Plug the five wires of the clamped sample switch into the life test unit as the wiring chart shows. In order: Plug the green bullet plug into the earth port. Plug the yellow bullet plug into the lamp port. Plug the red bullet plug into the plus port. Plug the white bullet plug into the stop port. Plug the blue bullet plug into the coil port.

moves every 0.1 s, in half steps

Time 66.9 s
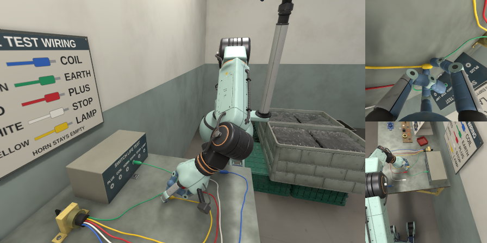C522 R488592350440579515424438519024t500528602i513508647m486509647e543498412

Ri485491494m514492494
Ri483490489m517489489
Ri483491489m517490489
Rm517492489
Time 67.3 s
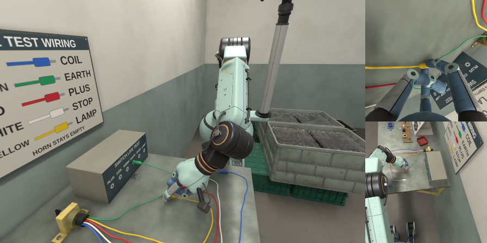C522 R487592350440579515424438519017t500528602i510502645m490503645e543498412

Ri484495490m516494490
Rt500500499
Rm516496491
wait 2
R511502496
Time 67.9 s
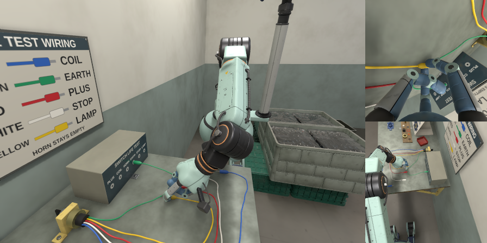C522 R487592350440578515424438519016t500528601i509501644m490502645e543498412

R521502494
R523500494
R520496496
R511484501
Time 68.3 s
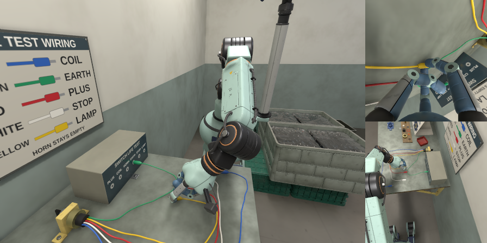C522 R492591349440579515424438519016t500528602i510500644m490501644e545497412

R499472511
R485462535501502498500
R474458558
R466464574500502500500
